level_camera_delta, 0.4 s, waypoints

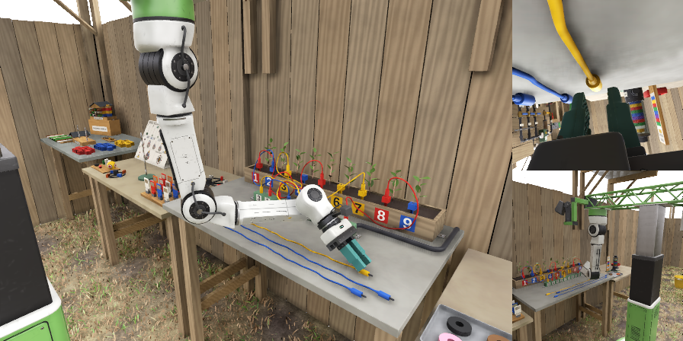R 284 505 731, 57 61 -55, 70 0 71, 21. Base. Camera 538, 0 30 95, 100 2 0

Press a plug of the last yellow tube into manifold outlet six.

R500513500500499500500 B500500500
